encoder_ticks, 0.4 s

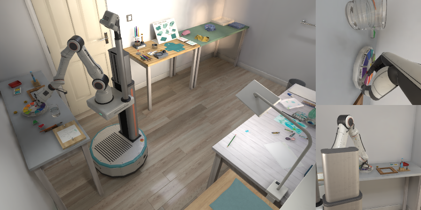R joints 53 15 135 -38 -35 -32, 455 -419 45, 22 -73 -65, 93 37 -9, 22, tips 22 35 176, 21 94 178, 9 64 89, -14 61 80, -31 60 72. Torso joints 508. Base. Camera 835 1329 1196, -58 -51 -64, -66 75 0
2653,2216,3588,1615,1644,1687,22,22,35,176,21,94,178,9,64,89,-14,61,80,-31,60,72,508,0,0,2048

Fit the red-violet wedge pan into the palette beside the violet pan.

2656,2231,3589,1641,1604,1691,7,23,46,174,23,83,176,9,63,89,-15,62,79,-31,60,72,508,0,0,2048
